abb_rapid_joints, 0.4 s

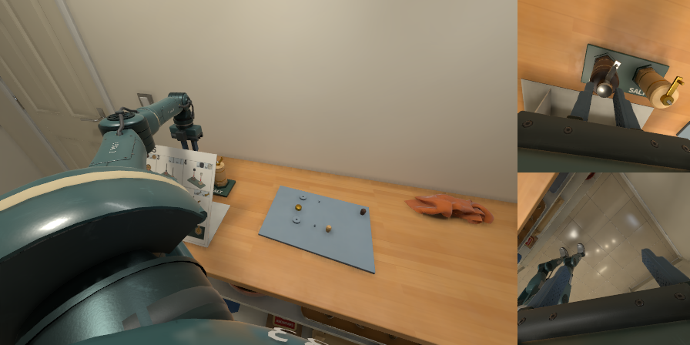R joints 135 4 110 77 41 83 110, 390 -546 1254, 0 0 -100, 0 -100 0, 110. L joints 79 77 -81 35 -90 87 -10, 344 744 1034, 0 0 -100, 53 -84 0, 31. Torso joints 498. Base. Head 47 37. Camera 89 64 1440, 55 58 -60, 73 -68 0
T_ROB_R: MoveAbsJ [134.7,4.0,109.9,77.3,41.1,82.7,110.3], vmax, fine, tool0;
T_ROB_R: g_MoveTo 110.0;
T_ROB_L: MoveAbsJ [79.1,76.9,-81.4,34.5,-89.8,87.1,-10.3], vmax, fine, tool0;
T_ROB_L: g_MoveTo 30.8;
Set_torso [498.0];
Set_base [0.0,0.0,0.0];
Set_head [46.9,37.0];

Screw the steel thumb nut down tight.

T_ROB_L: MoveAbsJ [79.1,76.9,-80.6,34.6,-90.3,87.5,11.4], vmax, fine, tool0;
Set_base [0.0,-0.2,0.0];
Set_head [46.8,36.9];
